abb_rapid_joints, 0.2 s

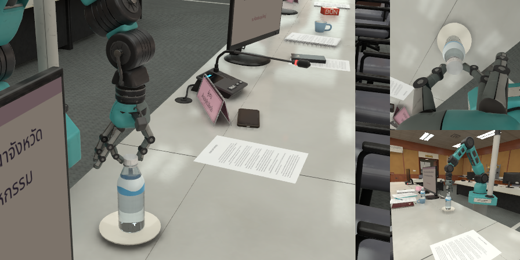R joints -37 28 121 1 31 130, 344 237 186, 0 -1 -100, -7 -100 1, 24, tips 0 -21 122, 19 74 118, 0 18 123, -19 65 122. Camera 1225 -114 650, -80 46 -39, 48 88 5
MoveAbsJ [-36.6,27.9,120.9,0.8,31.5,130.2], vmax, fine, tool0;
g_MoveTo 24.1;
Set_thumb [0.0,-21.1,121.5];
Set_index [19.3,73.7,118.3];
Set_middle [0.0,17.8,122.9];
Set_ring [-19.3,65.1,121.8];

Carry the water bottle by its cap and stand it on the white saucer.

MoveAbsJ [-36.5,28.1,121.5,0.8,30.6,130.1], vmax, fine, tool0;
g_MoveTo 9.1;
Set_thumb [0.0,-6.2,116.1];
Set_index [19.3,73.3,118.7];
Set_middle [0.0,-6.1,112.6];
Set_ring [-19.3,64.8,122.0];
